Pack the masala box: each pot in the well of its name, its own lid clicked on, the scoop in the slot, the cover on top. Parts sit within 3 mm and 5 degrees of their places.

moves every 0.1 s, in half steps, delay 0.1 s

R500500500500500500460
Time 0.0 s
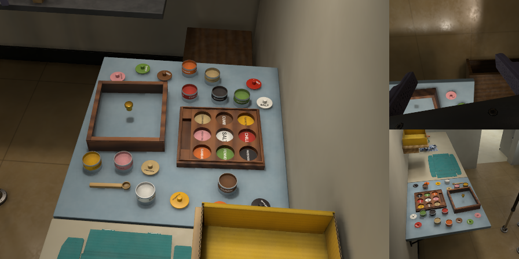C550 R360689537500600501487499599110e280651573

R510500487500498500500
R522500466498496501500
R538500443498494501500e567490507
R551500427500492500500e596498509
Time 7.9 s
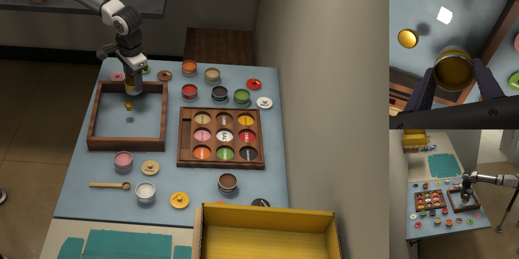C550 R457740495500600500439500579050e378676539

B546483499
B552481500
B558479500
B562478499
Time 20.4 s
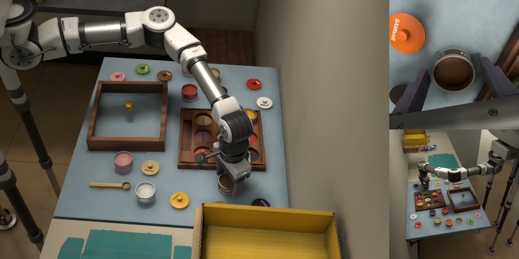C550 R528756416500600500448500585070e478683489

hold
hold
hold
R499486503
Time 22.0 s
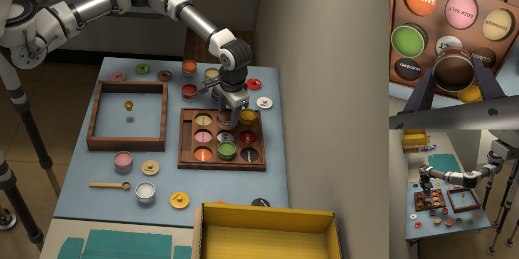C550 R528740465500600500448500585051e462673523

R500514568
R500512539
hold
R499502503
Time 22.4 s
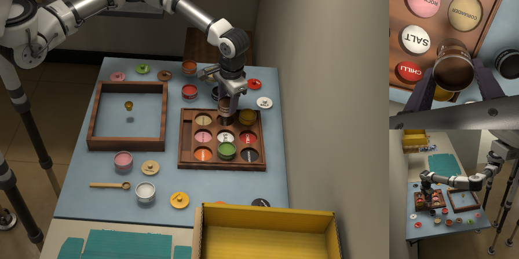C550 R527742478500600500448500585051e455674531

hold
hold
R502514495
R503530492
R503542492
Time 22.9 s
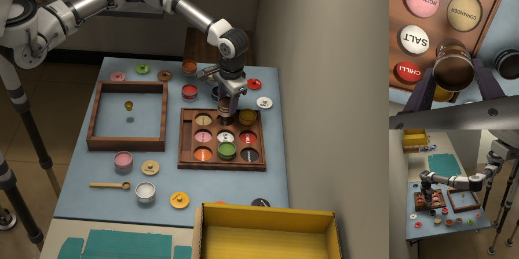C550 R528743477500600500448500585051e456675531

R501544497
R500538500
R498530501
R500516500
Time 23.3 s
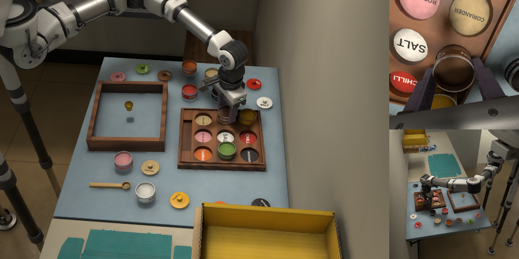C550 R528752477500600500448500585051e457679530

hold
hold
R500502500498500501519
hold
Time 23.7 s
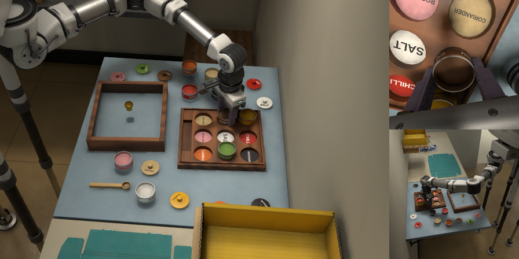C550 R528754477500600501448499585051e457680530

hold
hold
hold
hold
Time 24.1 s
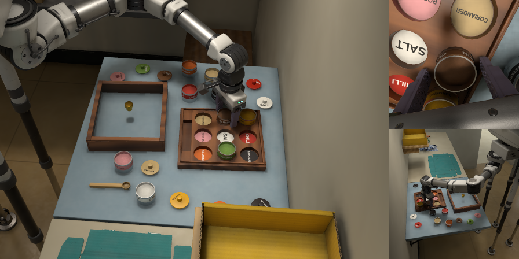C550 R528754476500600500448500585070e457680530

R501492502
R501468502
R499446512
R495438533
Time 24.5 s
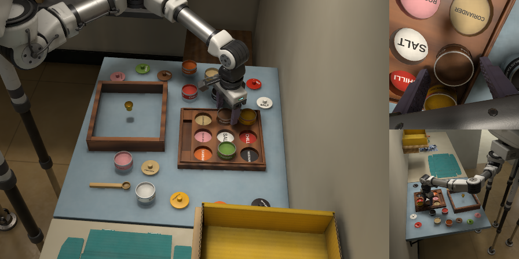C550 R528750477500600500448500585070e457679530

R490452561
R487478585
R487502593
R488518591
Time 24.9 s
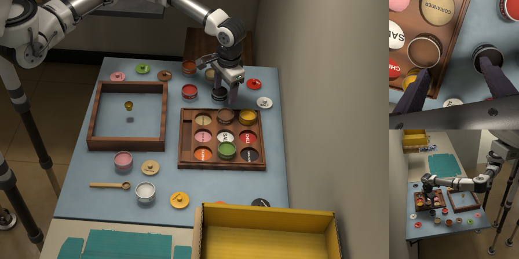C550 R526742491500600500448500585070e450674536

R491530568
R495538533
R499532507
R500516500
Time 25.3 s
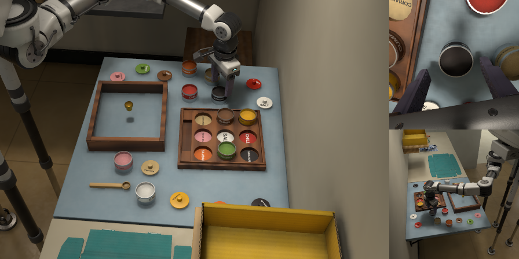C550 R524748503499600500448500585070e444677542

hold
hold
hold
R498512501
R497526503
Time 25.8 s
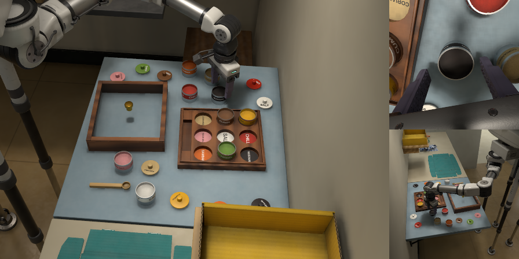C550 R524749503499600500448500585070e444678542

R497532503
R498530501
R500518500
hold
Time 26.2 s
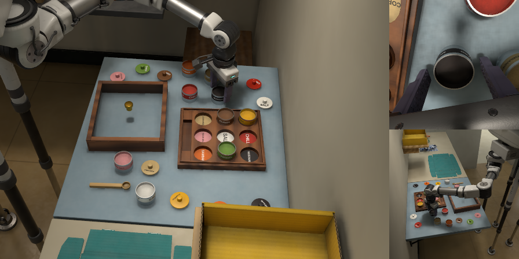C550 R524755504499600500448500585070e444681542

hold
R500500500500500500472
hold
hold
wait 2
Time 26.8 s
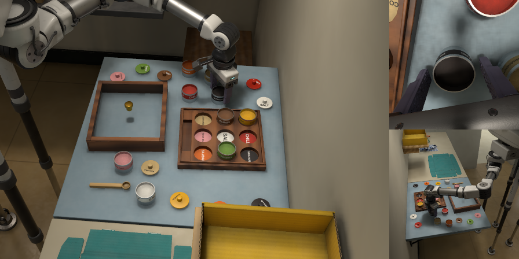C550 R524756504499600500448500585062e444681542

hold
R500496500
R501478497
R502456490
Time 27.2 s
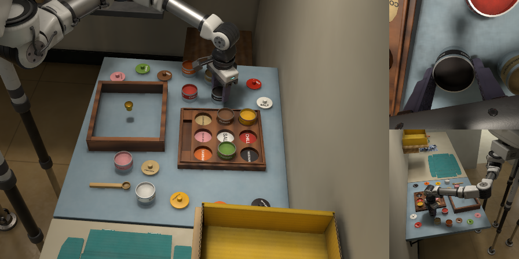C550 R524756504499600500448500585051e444681542

R509440472
R519434450
R525452429
R530474414
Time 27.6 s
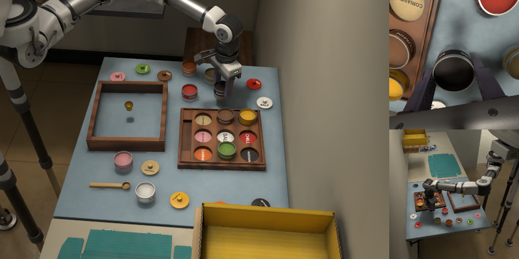C550 R526745498500600500448500585051e447675540

R533490408
R535496408
R533500407
R533500407501500497500
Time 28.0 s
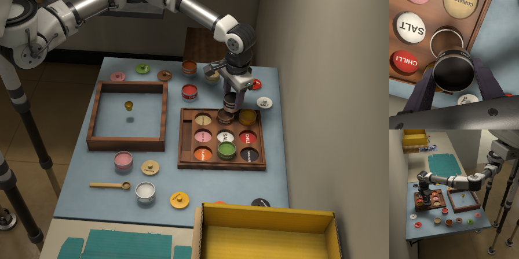C550 R533741478499600500448500585051e458674528

R533500407
R531502407
R532504409
R530504416
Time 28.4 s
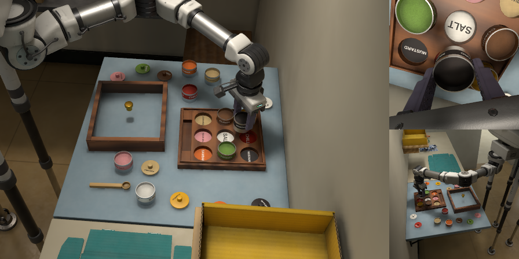C550 R539741458500600500448500585051e468675513

R523506435
R515506456
R508504479
hold
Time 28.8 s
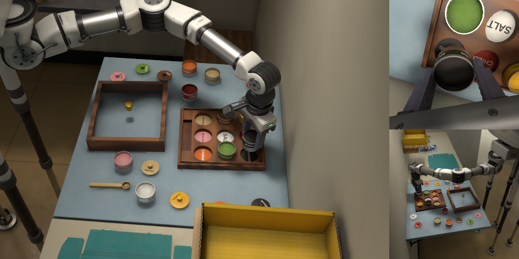C550 R545742443500600500448500585051e474677500

hold
hold
R499512498
R497528499
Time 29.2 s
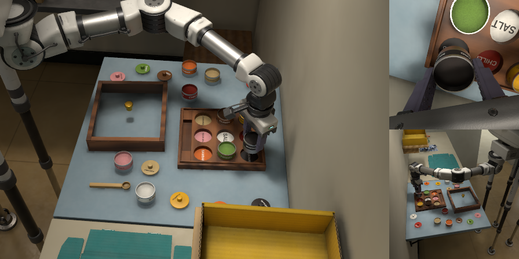C550 R545743443500600500448500585051e475677499

R498540501
R500544500
R500538500
R500530500
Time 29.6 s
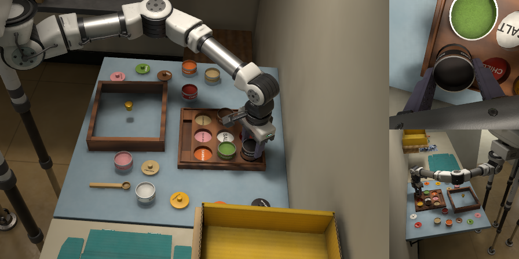C550 R545751442500600500448500585051e475681499

R500516500
hold
hold
R500502500500500500519
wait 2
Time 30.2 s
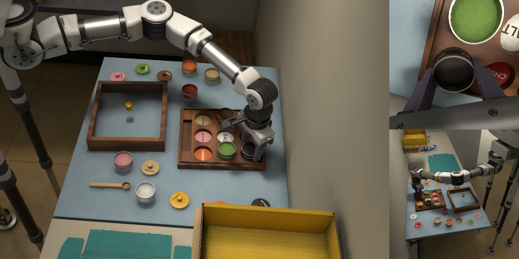C550 R545754443500600500448500585051e475683499

hold
hold
hold
R500488496
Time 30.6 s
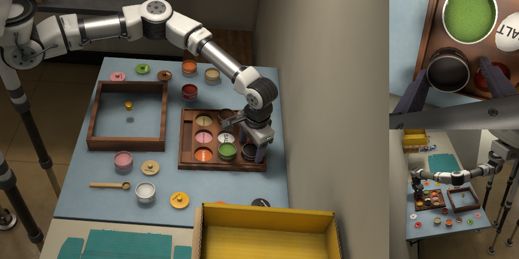C550 R545754443500600500447500585069e475683499

R500466496
R491446510
R474440536
R456452559
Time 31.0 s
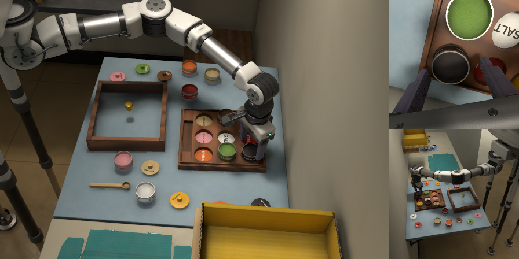C550 R544748443500600500448500585070e474680500

R446476575
R440496582
R438502582499500503500
R438500582
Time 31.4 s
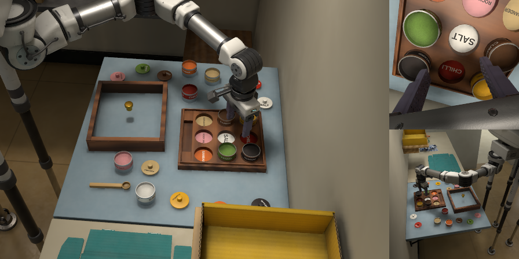C550 R533742458501600500448500585070e465674518

R439500584
R439500584
R438500582
R438502582
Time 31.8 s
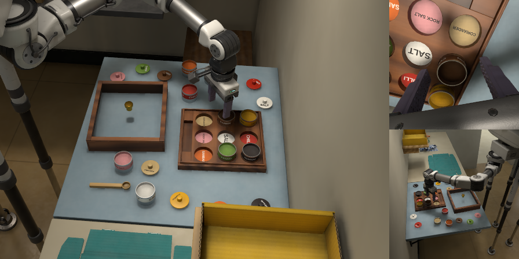C550 R520742477500600500448500585070e451672535

R440506582
R442512581
R443520578
R452526565500500500500
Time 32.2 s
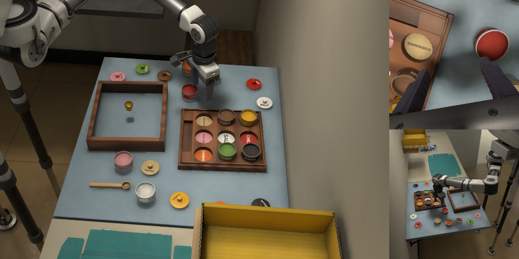C550 R507743494500600500448500585070e435672548

R470530540
R487526519
R496514506
hold
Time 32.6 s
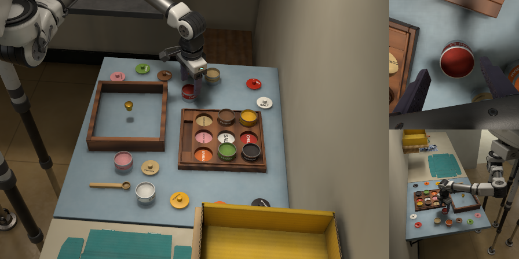C550 R500749504500600500448500585070e425674553

hold
R499514503
R497528503
R497534503
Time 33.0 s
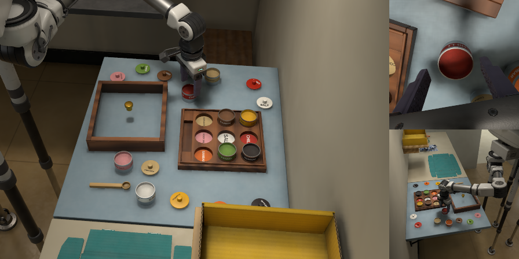C550 R499750505500600500448500585070e425674553

R498530501
R500518500
hold
hold
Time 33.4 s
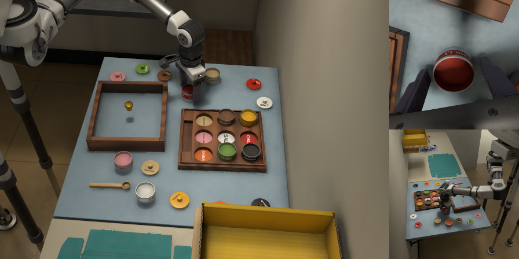C550 R499756505500600500448500585070e425677553

hold
R500500500500500500472
hold
hold
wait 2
